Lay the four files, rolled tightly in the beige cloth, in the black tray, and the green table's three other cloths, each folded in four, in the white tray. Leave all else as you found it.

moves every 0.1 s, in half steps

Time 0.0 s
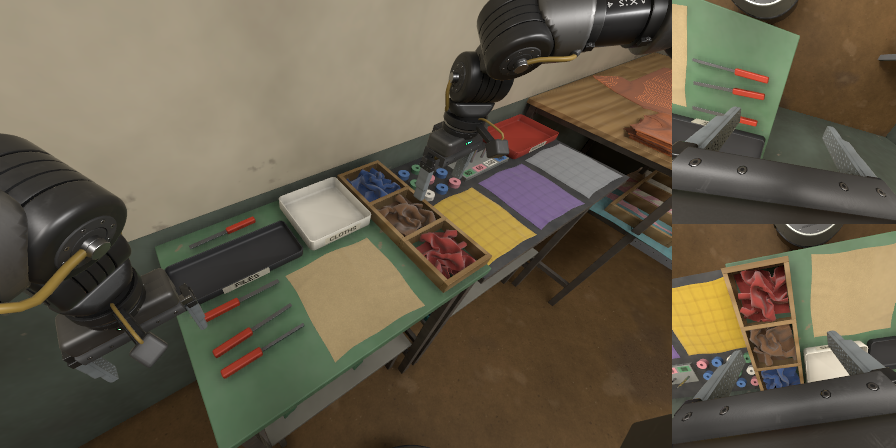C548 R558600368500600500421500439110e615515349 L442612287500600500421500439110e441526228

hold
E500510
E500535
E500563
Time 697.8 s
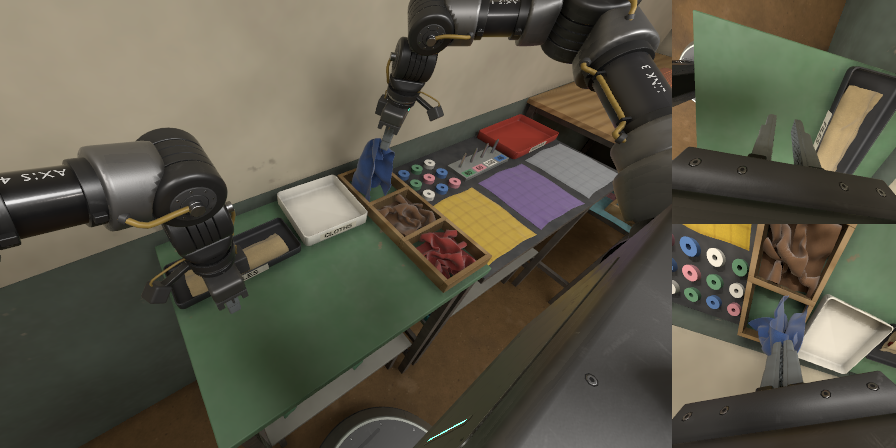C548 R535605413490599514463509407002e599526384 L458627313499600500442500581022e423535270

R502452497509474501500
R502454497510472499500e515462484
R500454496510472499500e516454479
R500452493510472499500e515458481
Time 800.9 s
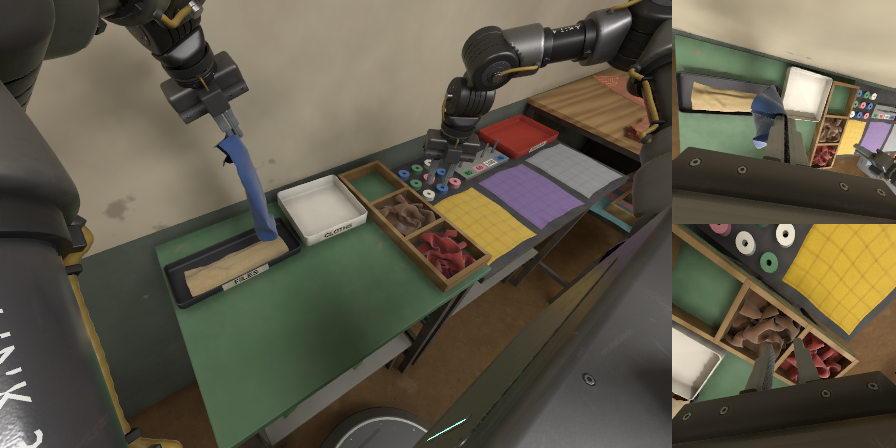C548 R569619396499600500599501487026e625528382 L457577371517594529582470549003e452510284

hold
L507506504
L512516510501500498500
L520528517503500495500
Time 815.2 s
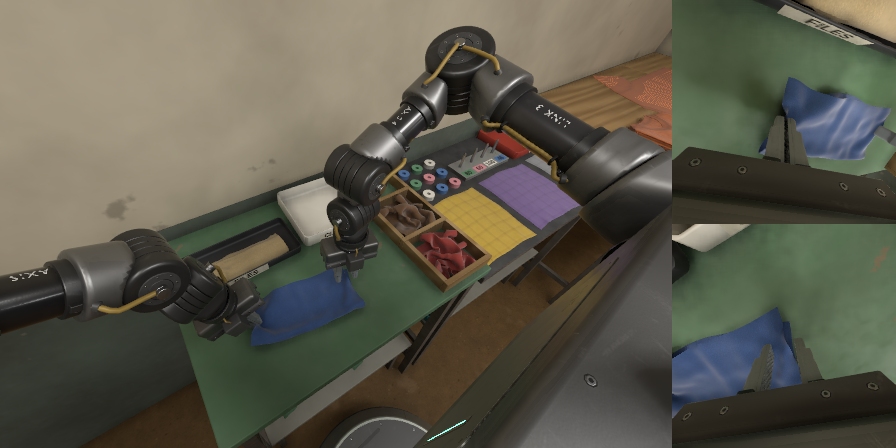C548 R512649343500600500594500533029e551546375 L466650315527594521579466552003e414551260

hold
hold
R500506500
R502514501500502500500
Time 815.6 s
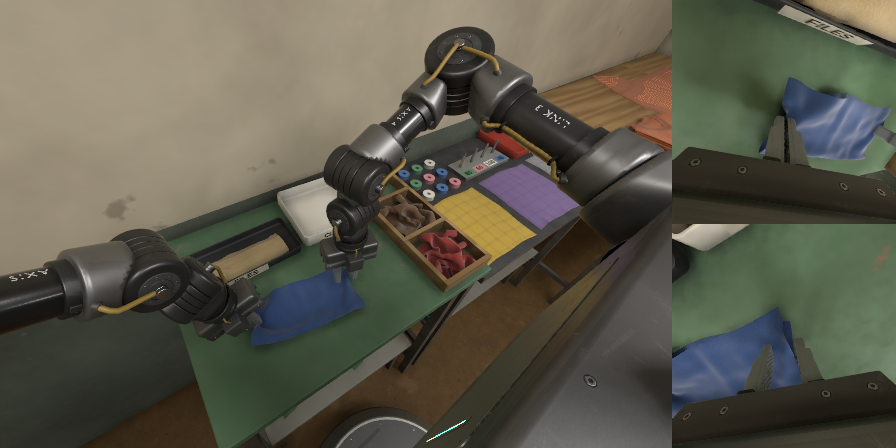C548 R512649343500600500594500533029e551546375 L466650315527594521579466552003e414551260

R503518499
R501516498500502500500
R500510500
hold
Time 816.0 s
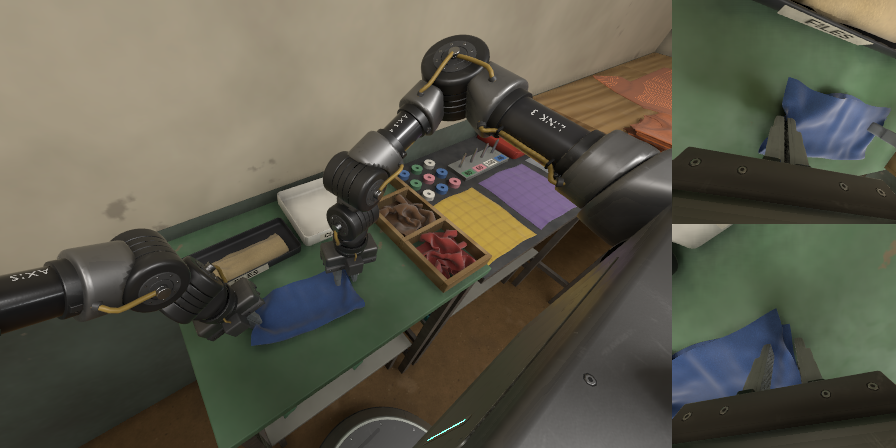C548 R512652343500600500595500532029e551549375 L466650315527594521579466552003e414551260

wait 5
R500502500
hold
hold
R501502498
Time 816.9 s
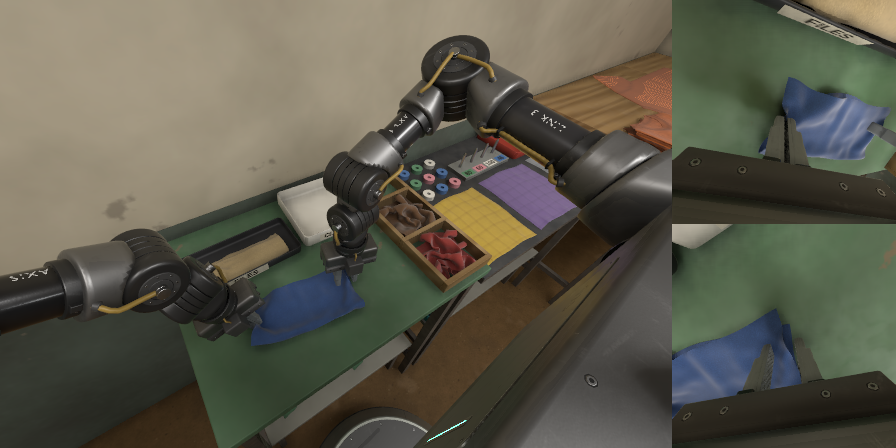C548 R512652343500600500595500532029e551549375 L466650315527594521579466552003e414551260

R502502494
R503502492
R504502490
R504502490
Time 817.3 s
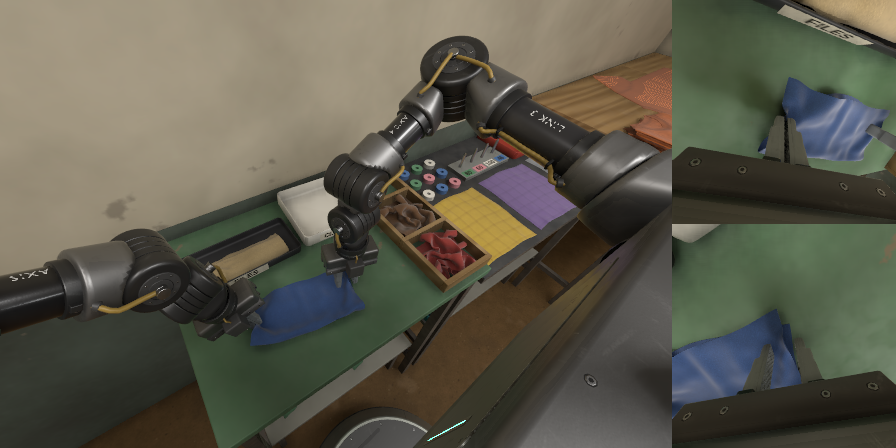C548 R513652341500600500595500532029e551549375 L466650315527594521579466552003e414551260

R504502490500500500500
R504502490
R504502490
R504502490
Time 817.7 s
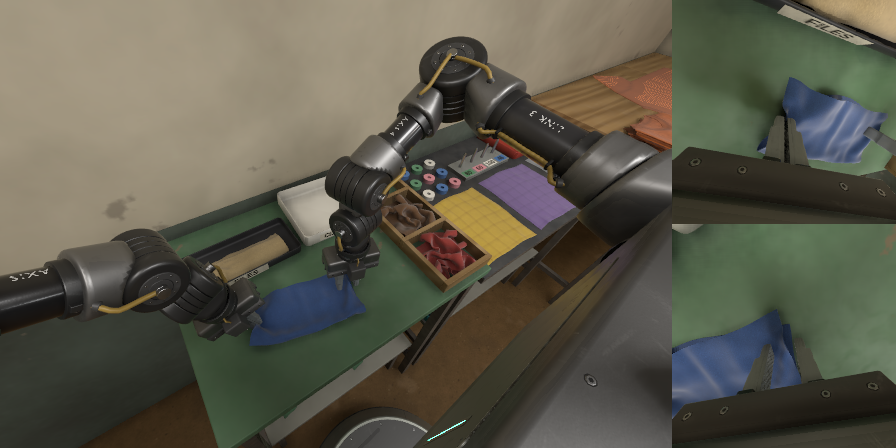C548 R513652340500600500595500531029e550549375 L466650315527594521579466552003e414551260

R504502490
R504502490
R504502490
R503502492
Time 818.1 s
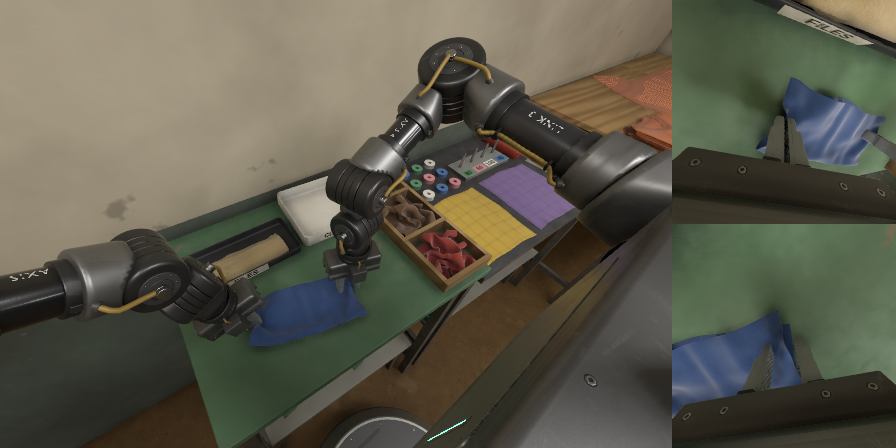C548 R514652338500600500595500531029e550550374 L466650315527594521579466552003e414551260

hold
hold
hold
R500502500497500505500
R500500500495500511500
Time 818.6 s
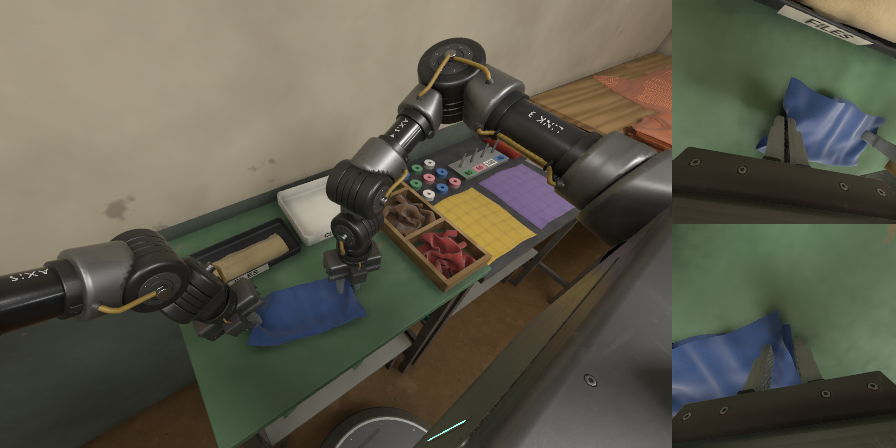C548 R514652338499600500595501531029e550550375 L466650315527594521579466552003e414551260

R500500500496500510500
hold
hold
hold
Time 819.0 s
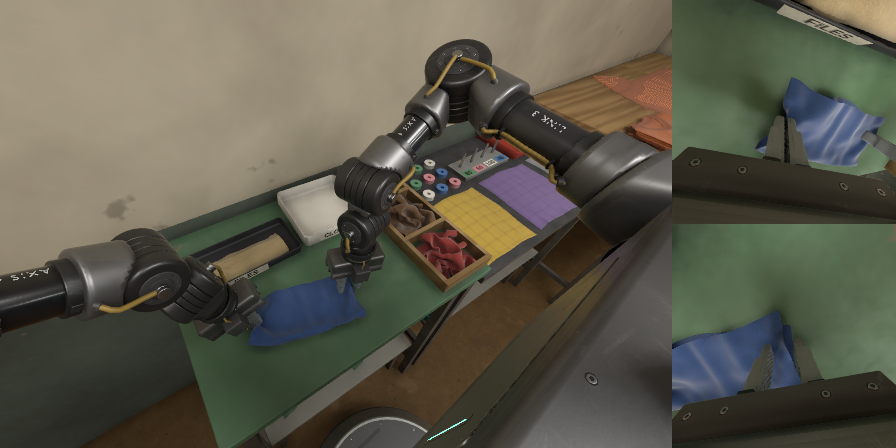C548 R514652338494600498595506531029e553551377 L466650315527594521579466552003e414551260

hold
hold
R502502501
R500504500
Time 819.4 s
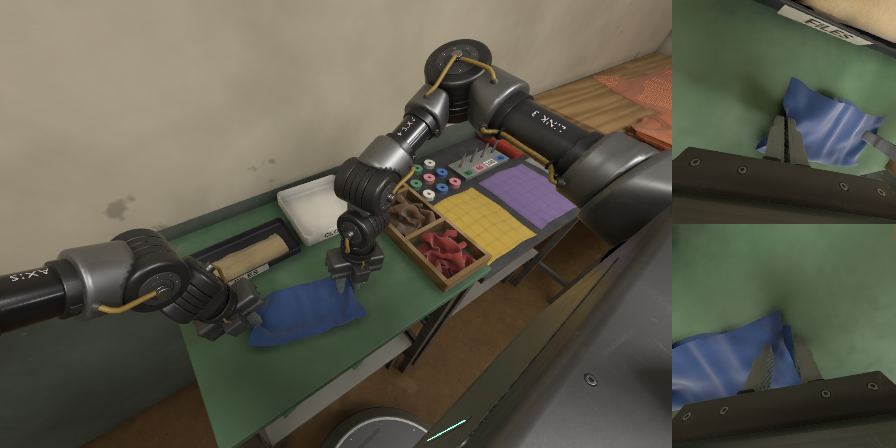C548 R514653338494600498595506531029e553551377 L466650315527594521579466552003e414551260

R501506498
hold
hold
R501506498498500499496
R498506499
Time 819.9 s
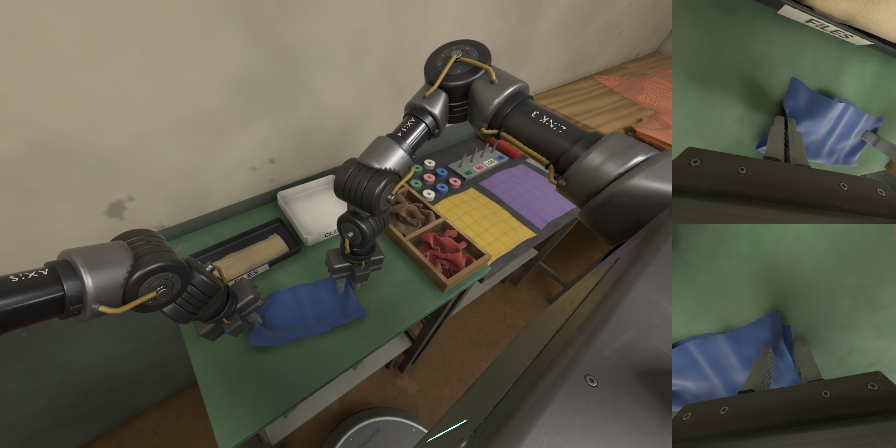C548 R514653338495600498595506531029e553551377 L466650315527594521579466552003e414551260

R497506498499500502492
R495506497
R497504498500500500495
R495506497
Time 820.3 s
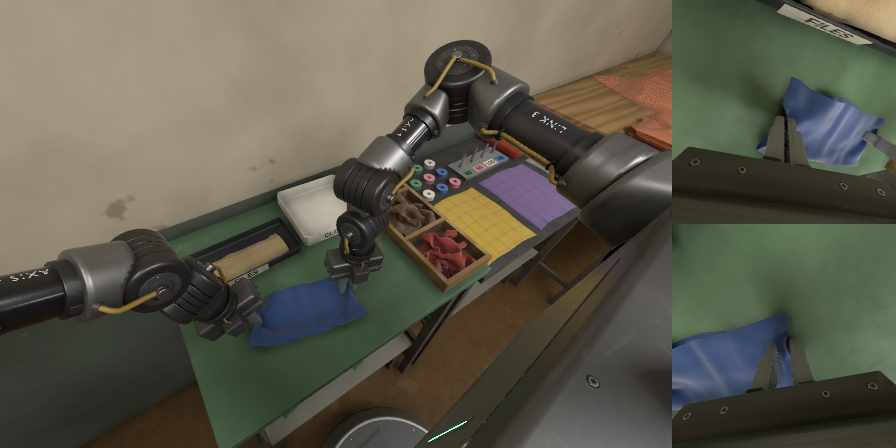C548 R513653337494600498595506531016e553551377 L466650315527594521579466551003e414551260

R496506500500500500496
R494504498
R497506498498500499497
R497506498
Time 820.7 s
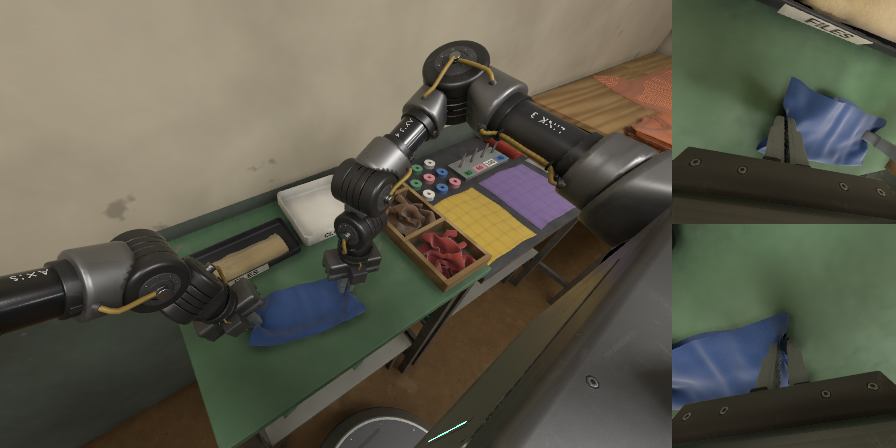C548 R512653337494600498595507531010e552551376 L466650315527594521579466551003e414551260

R497506498500500500495
R495504497500500500495
R495504497
R494506498
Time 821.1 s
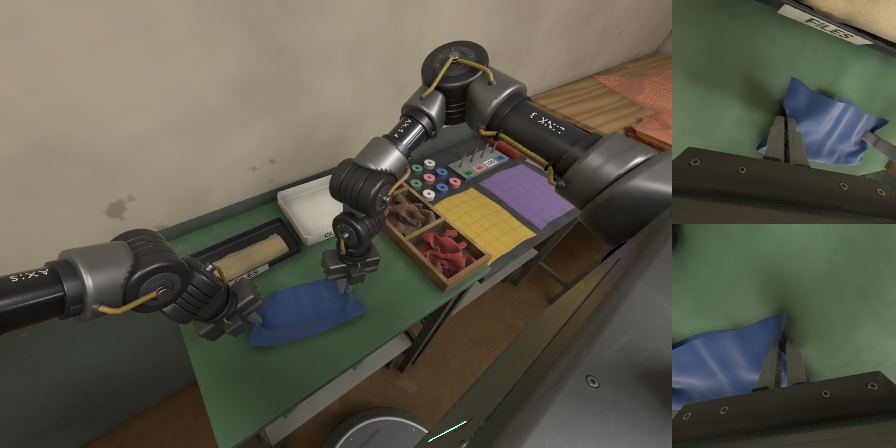C548 R511652337494600498595506531008e551551376 L466650315527594521579466552003e414551260

hold
R497504498
hold
R497506501
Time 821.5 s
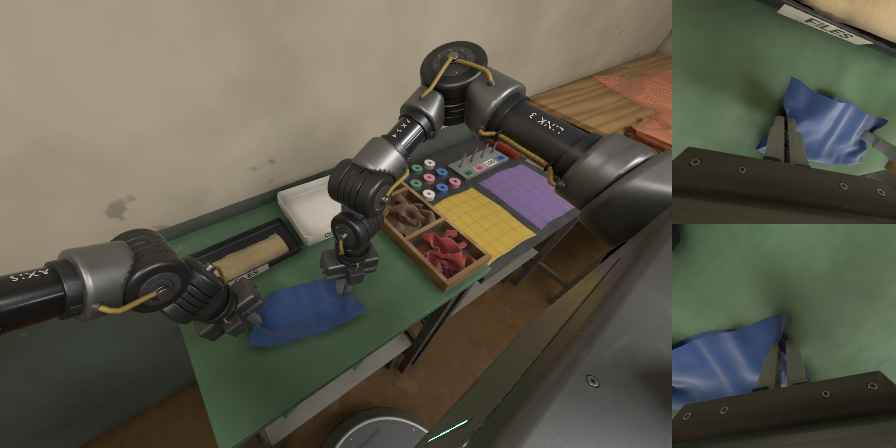C548 R511652336494600498595506531008e551551375 L466650315527594521579466552003e414551260

hold
hold
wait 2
R497500501 L501496503
R497492501497498501500 L502492504501502498500
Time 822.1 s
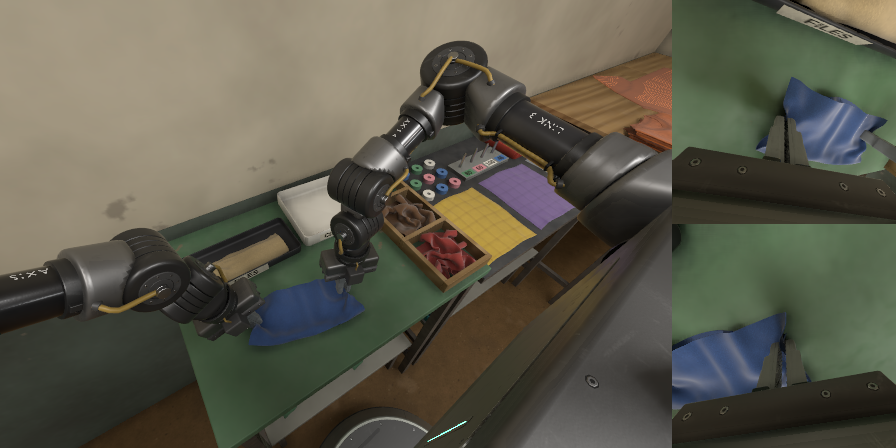C548 R511652336494600498595506532007e551551375 L466650315527594521579466551003e414550260

R496484500493494503500 L506486506
R493476500494494506500 L507480507500502500500
R492472502494494506500 L509476508
R491472504495492508500 L509476508502502501500
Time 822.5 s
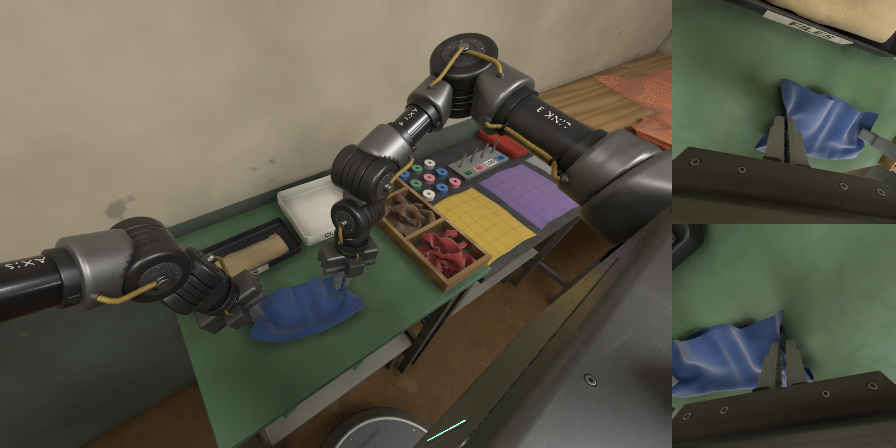C548 R509647337491599493593511536007e554549377 L467646317527594521579466550003e415548261

R488470504494490510500 L510476511502504501500
R485468505494490510500 L511474512
R487474506495492508500 L510478511
R492482505496494507500 L507484507
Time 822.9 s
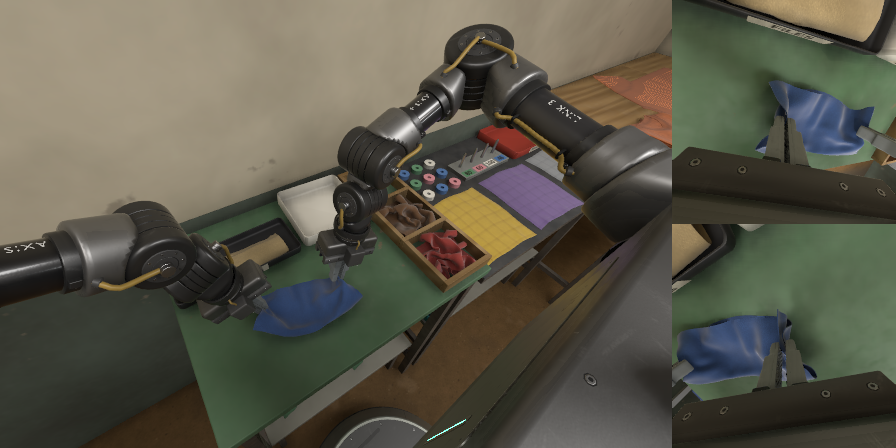C548 R506641338485598488589519541007e560546380 L469641319527594521580466549003e416544263

R496490502
hold
L500500500
hold
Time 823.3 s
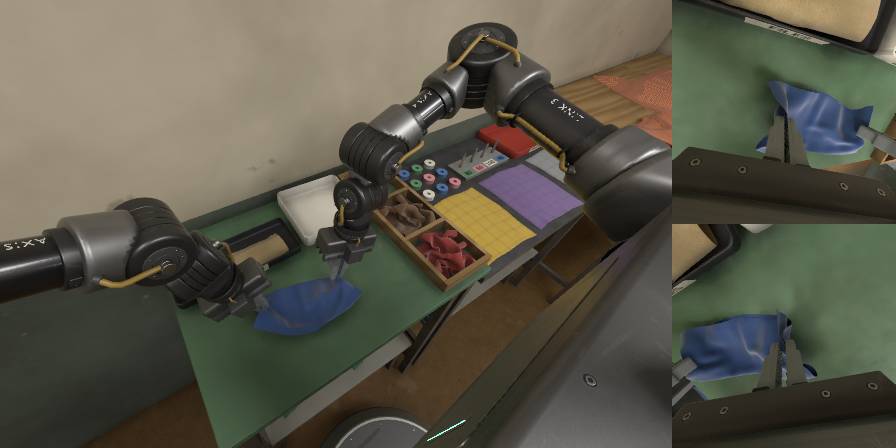C548 R506641338484598487589520542007e561545380 L470640319527594521580466549003e416544263

hold
hold
hold
R497492501499498502500 L502490501
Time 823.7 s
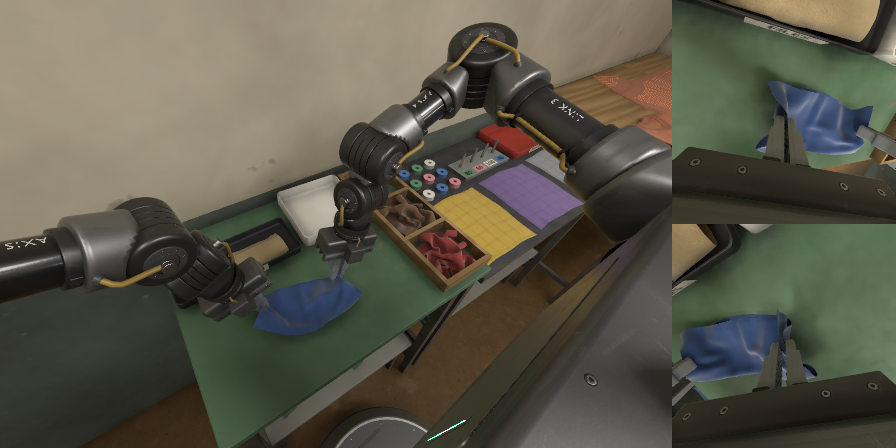C548 R506641338484598487589520541007e561545380 L470640319527594521580466549003e416544263

R496480502497498505500 L504480505
R493464507496496507500 L509466513501500498500
R491452511496496510500 L514454516502502497500e509464501
R488446511495494511500 L515446521e511458502
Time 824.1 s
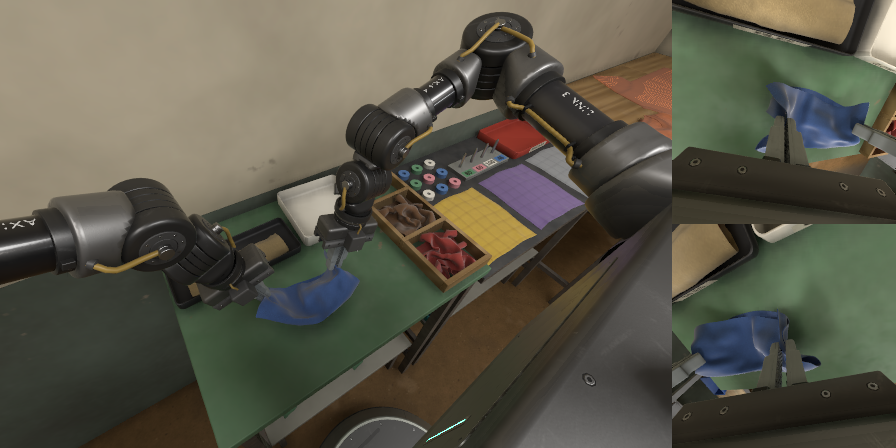C548 R504634339479597485587525543007e565542382 L471633321529593522580464548003e417539263

R487444513492494512500 L515444524501500498500
R483446515494494510500e532470506 L518448528501500498500
R485454519495496508500 L518454531
R489462529497496505500 L518462535
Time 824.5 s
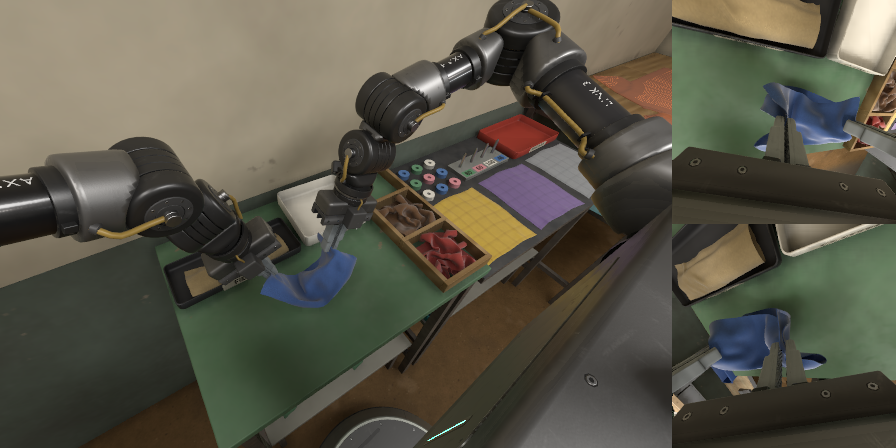C548 R501622344473594479582534545007e572536383 L475622328530593522580463547003e421532265

R494468536498498503500 L516468541
R498468551498498503500 L515470555
R505472563498498503500 L517472563
R511476571 L518474568
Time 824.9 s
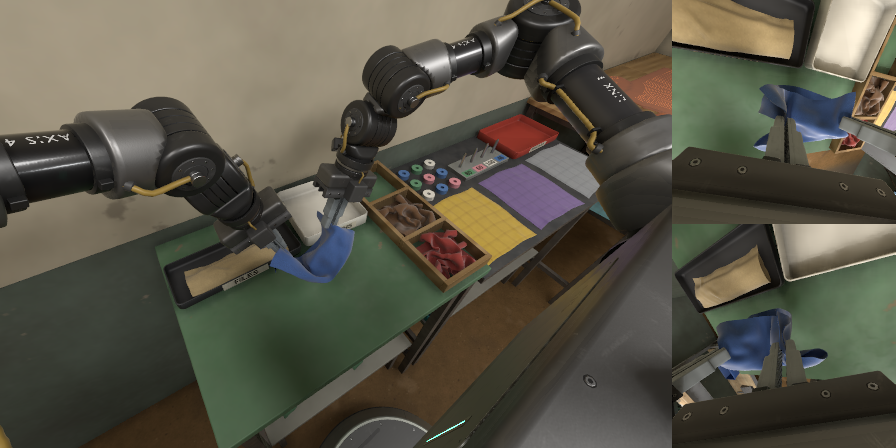C548 R501615355471593478581536546007e579534384 L479615340530593522580463547003e427529272

R514480575501498503500 L515478569
R512486574 L512486570
R509492572 L512492570
R509496572 L512496570
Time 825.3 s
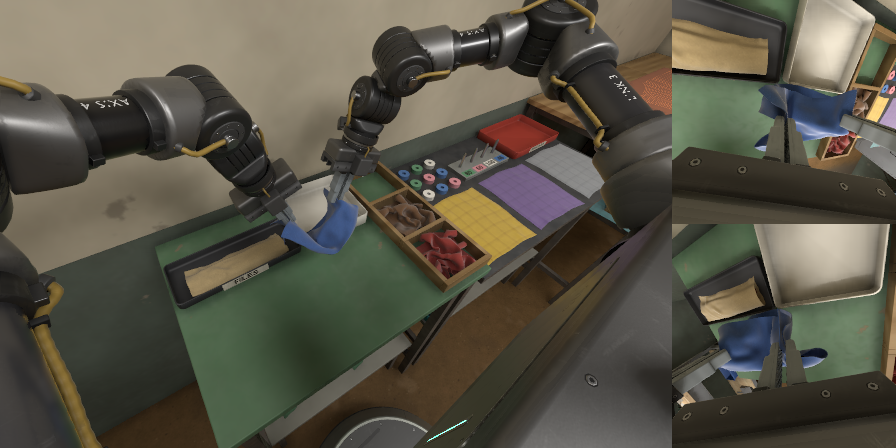C548 R504613370470593477580537547007e585533385 L482612354530593522580463547003e436528282

R508498574502500501500e512496500 L512500570503500499500
R509500575503502502500e512496500 L511502571503500502500
R510502573503502502500e509500501 L510502573505500503500
R508504569503502502500e502502501 L510502570505498503500
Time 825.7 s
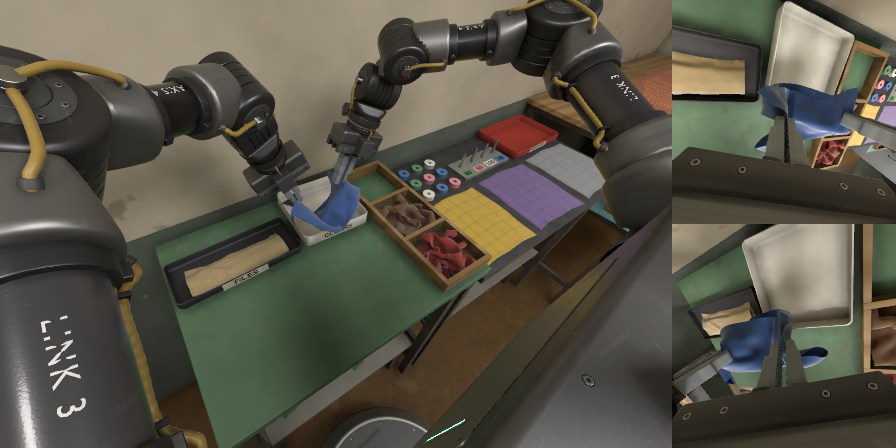C548 R506613386469593479580538547007e588533385 L484613370529593524580463547003e447531292

R505504567503502502500 L506502565505498503500
R503504559503500502500 L500504559505500503500
R500508552503500502500 L498506551505500503500
R497516546503500502500 L495516544
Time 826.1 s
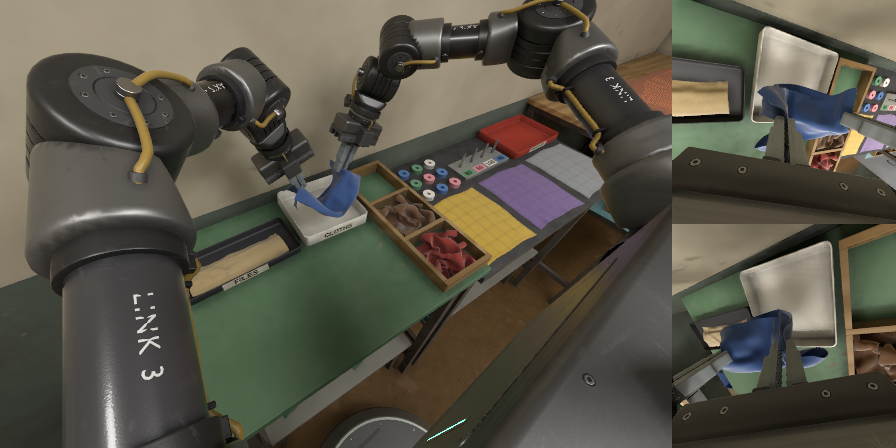C548 R507614399467593481579538548007e586534386 L485614382527593527581463546003e458535299

R497524541503502502500 L494524539503498502500
R496526533 L493526533
R497522524502500501500 L495522523
R497512512 L497514512
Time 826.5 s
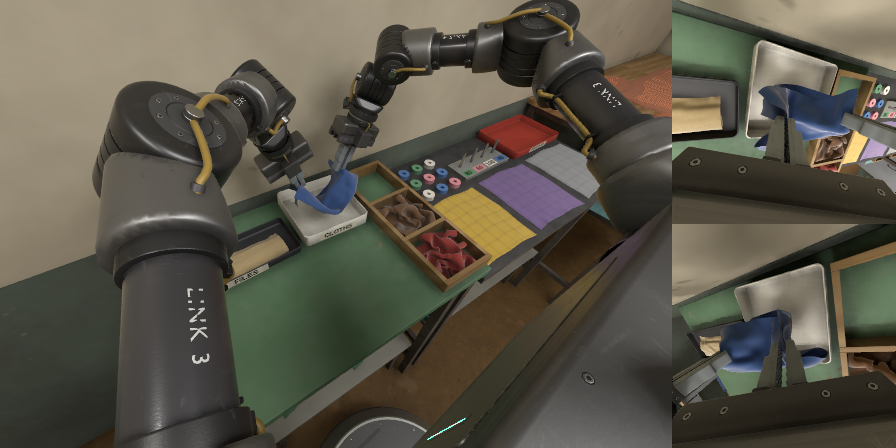C548 R506619405466592482579538548007e583537386 L484619388526592528581463546003e465541304

hold
hold
hold
hold
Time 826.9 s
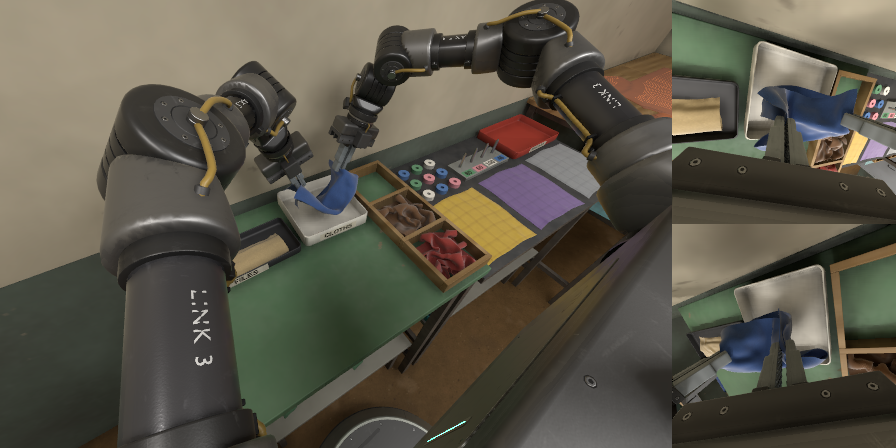C548 R506619405466592483579538548007e583538386 L484619388526592528581463546003e465542304

hold
hold
hold
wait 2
R500508500 L498502499
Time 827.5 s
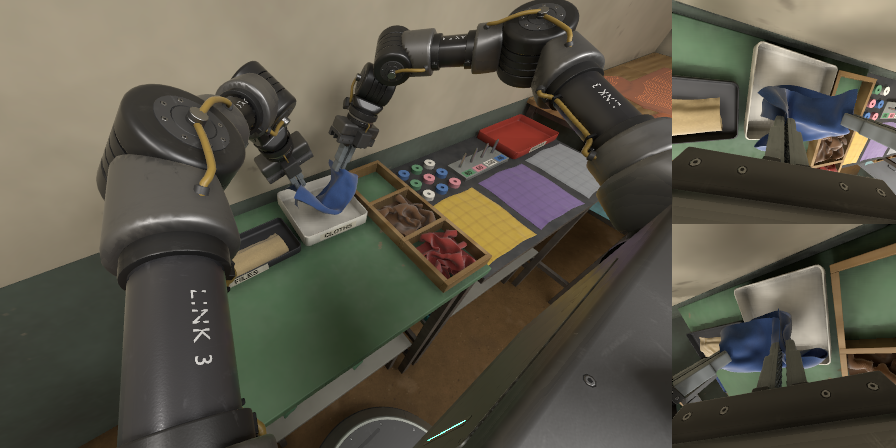C548 R506620405466592483579538548007e583538386 L484619388526592528581463546003e465542304

R501518503501500498500 L498504499
R501532506 L499506502504500498500
R500540507502500497500 L498508503505500496500
R500544507500502496500 L497510501503500495500
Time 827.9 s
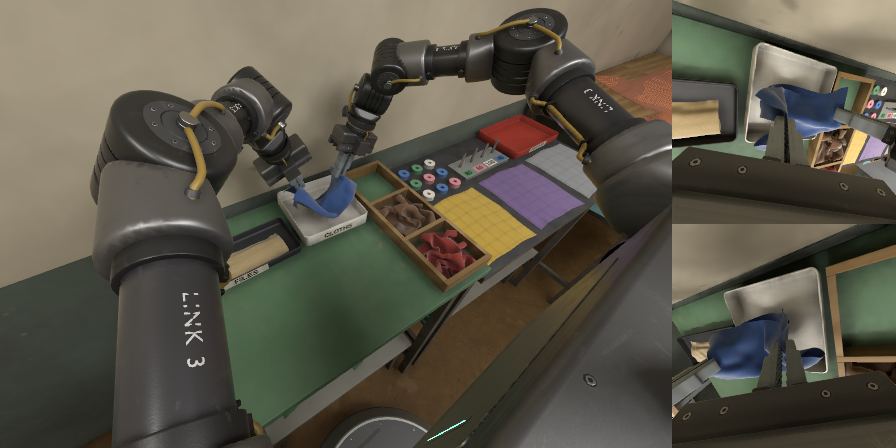C548 R506627406468593483580536548007e582541386 L483621388528591530580461545003e463543303

R500546504500500496500 L499508502503500495500
R498544503500500496500 L499508502505500496500
R498540503500500496500 L499510502
R498540503502500494500 L497510501502500497500
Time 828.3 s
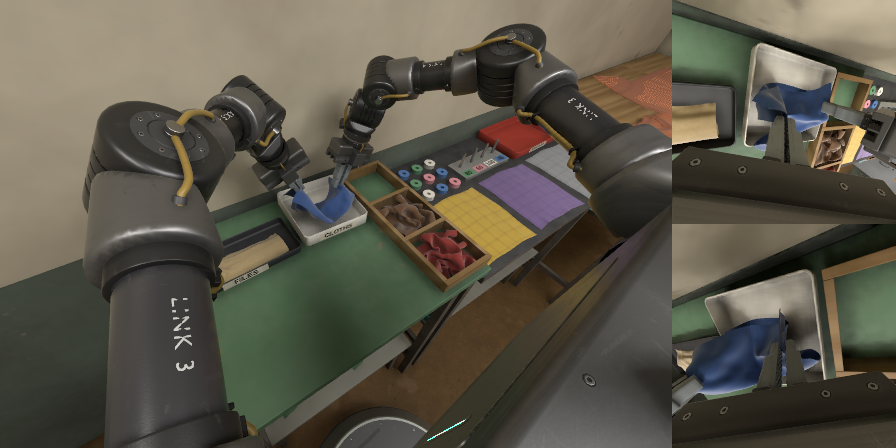C548 R506636407471594483581533548007e577547386 L483623389530590532579458544003e461545303

R499540502502500494500 L499508502503500495500
R498538503502500494500 L498508503
R497534501500500496500 L499510502502500497500
R497530501502500494500 L500510500502500497500
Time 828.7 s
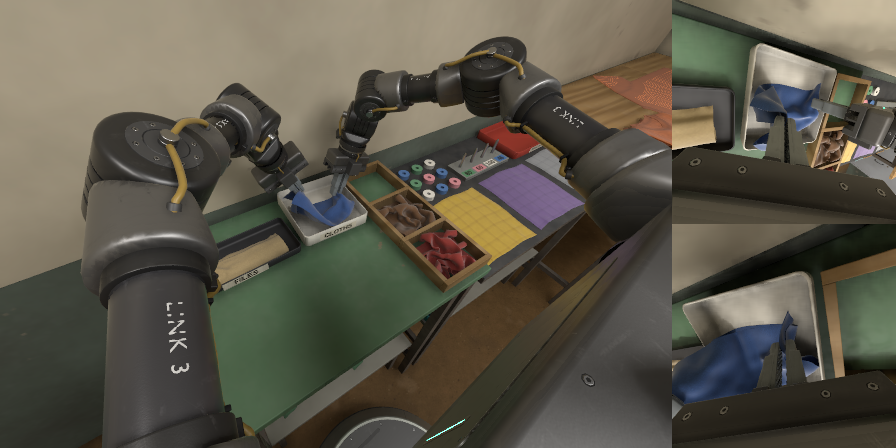C548 R505643408475595484582530548007e572551385 L483625389532589533578455544003e459548302

R498530499503500495500 L500510500505500496500
R495526497503500495500 L503508499
R493522496502500494500 L501510498502500497500
R493518496502500494500 L502508501
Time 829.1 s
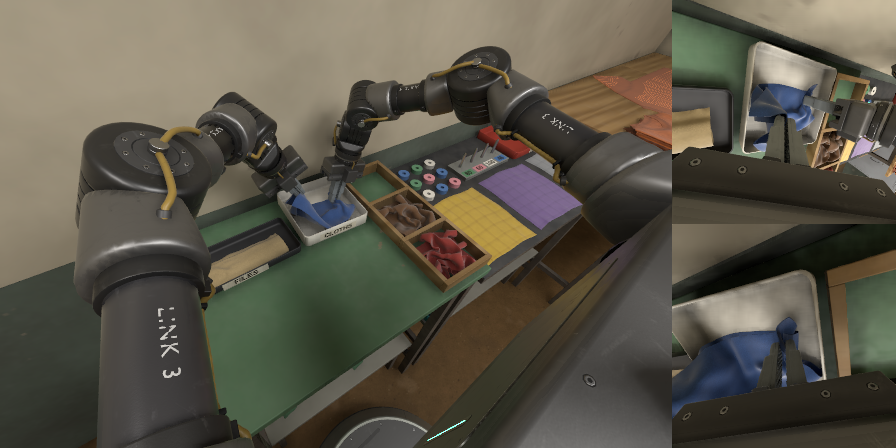C548 R504649407480597485583525549007e567555384 L483627389535587535577452543003e457550302

R497514498502500497500 L499506502501500498500
hold
hold
hold
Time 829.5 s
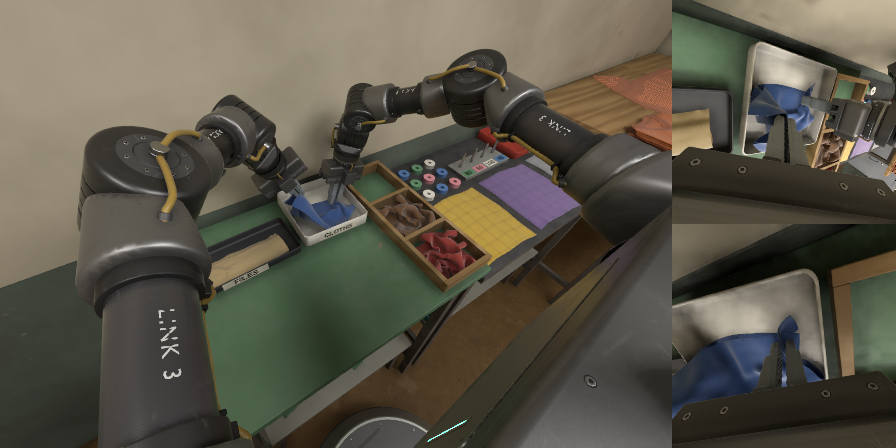C548 R504650407480597486584524549007e565556383 L483628389535587536577452542003e457550302

L500500500
hold
hold
hold
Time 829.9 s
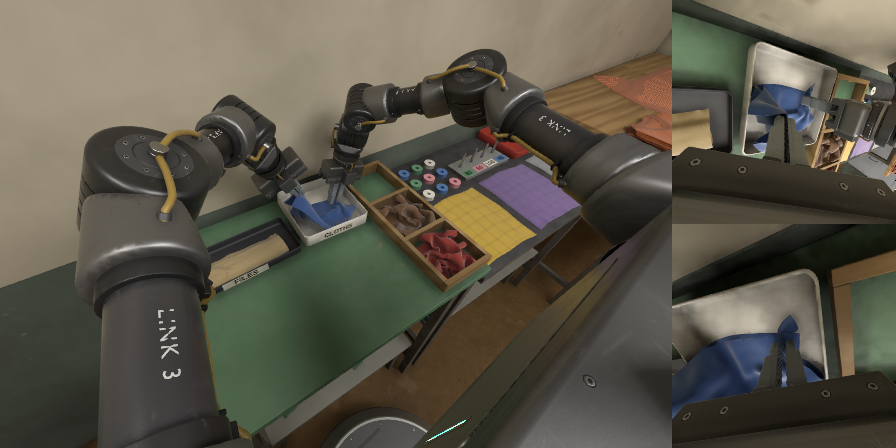C548 R504650407480597486584524549007e565556383 L483628389535587536577452542003e457550302

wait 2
R502502501501500498500
R502502501501500498505
R503502502501500498500
R505502503500500496508
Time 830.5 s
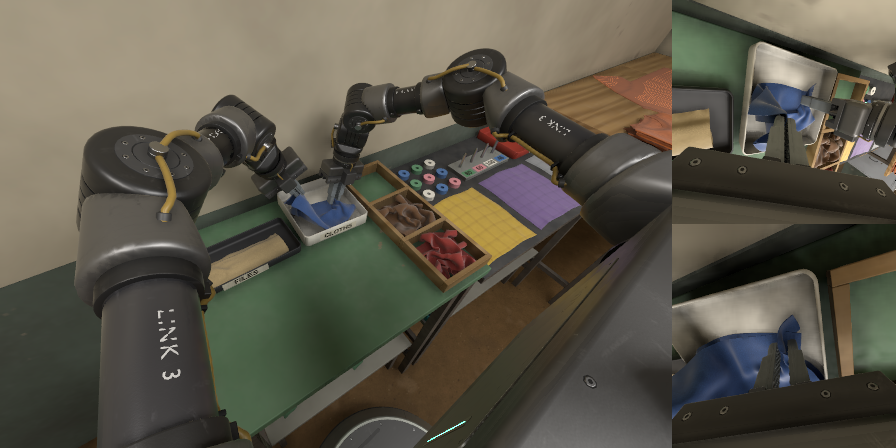C548 R504650407481597487584523550012e565556383 L483627389535587536577452542003e457550301

R505502503
R503504502502500497500
R503504502501500498500
R502502501
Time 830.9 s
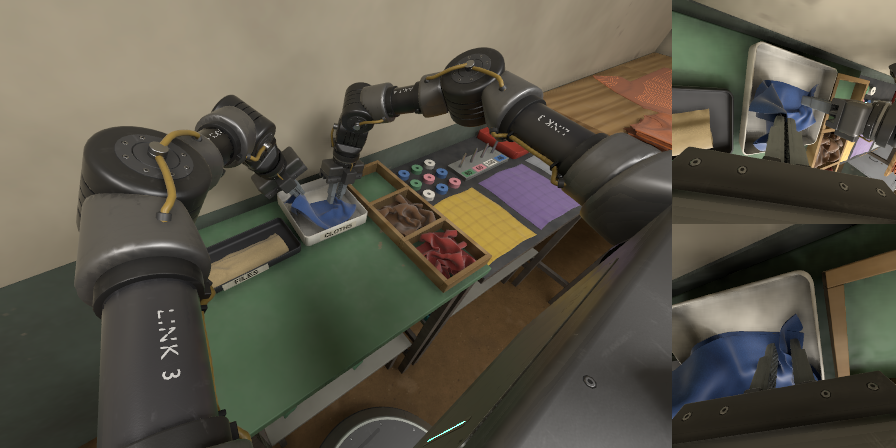C548 R505650408483598487584521550018e564555383 L483628389535587536577452542003e457550302

R502498501
R500490500
R500478500499500502500
R501464498498500503500
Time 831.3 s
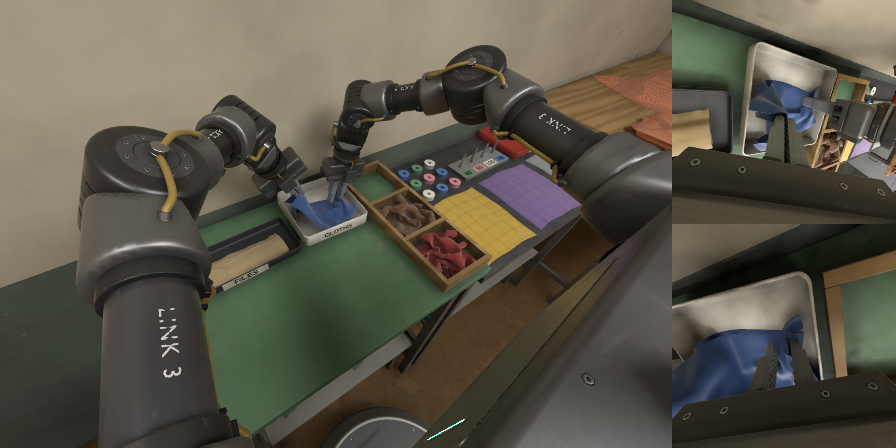C548 R505648408483598487584521550019e565554383 L483628390535587536577452542003e457550302

R506456499497500505500
R509452501496500507500
R515450502493500507500
R522446507491500511500
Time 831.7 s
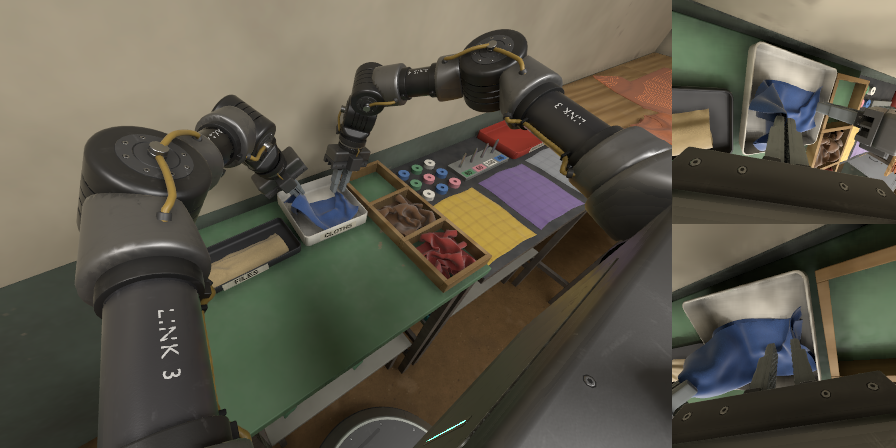C548 R507640408479597485583526549019e571548385 L483628389535587536577452542003e457550302

R531446508491500511500
R541448510492502509504
R557452511494502506500
R572456513495502504507
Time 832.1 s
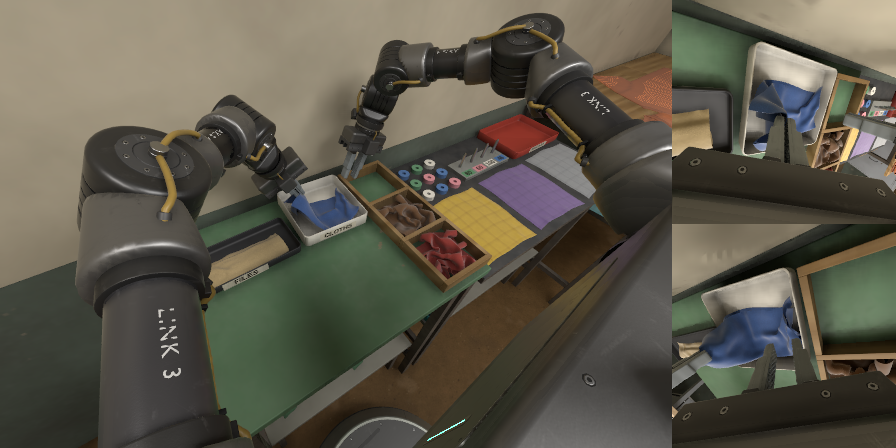C548 R516627410472594479582534546023e584542387 L483628390535587536577452542003e457550302

R573466511495502504500
R561478508
R535488505
R511496502
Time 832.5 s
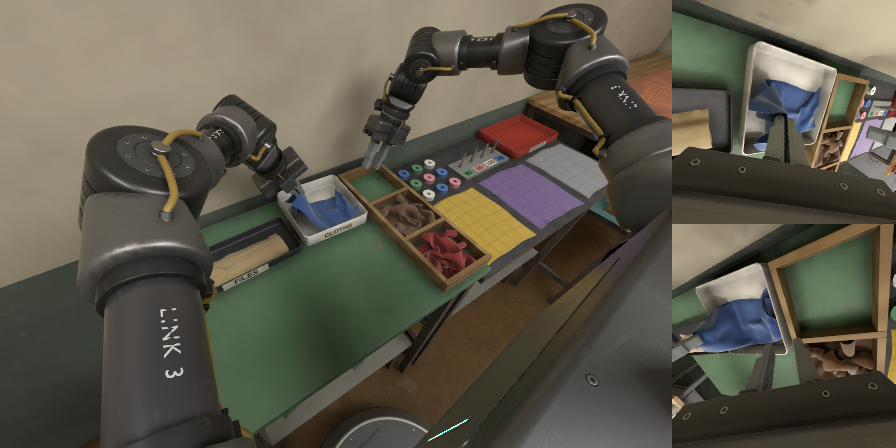C548 R528622412470593478581537545026e597539388 L483627390535587536577452542003e457550302

L498500499
hold
hold
hold
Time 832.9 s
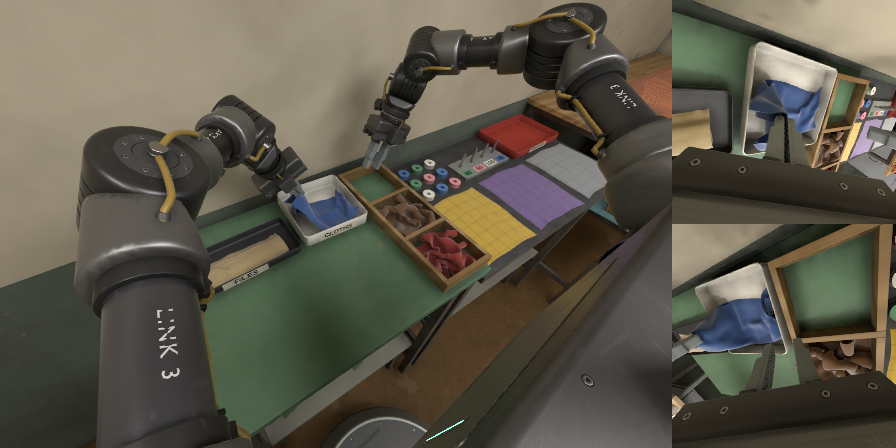C548 R528622412470593477581537545026e596539388 L483628389535587536577452542003e457550301

L508502503
L515506507503500499500
L524510511504500498500
L530512512
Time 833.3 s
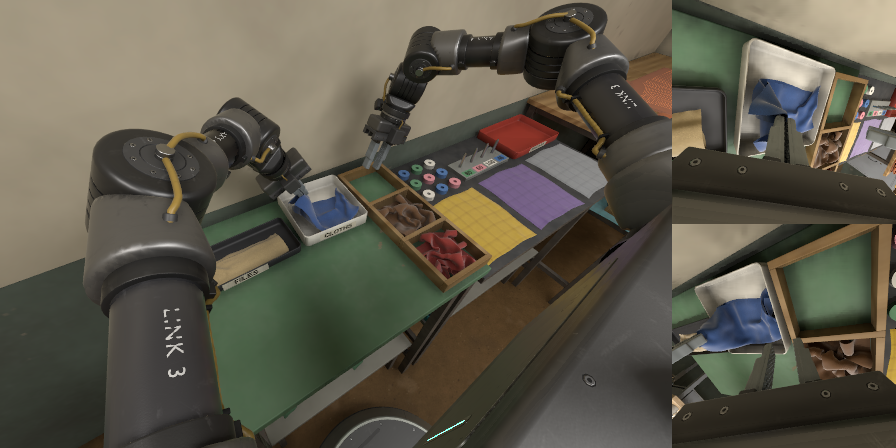C548 R528622412470593477581537545026e596539388 L485628390535586536576451542003e458552302

L530514512503498499500
L529516514504498498500
L526518514506498499500
L526520514506498499500
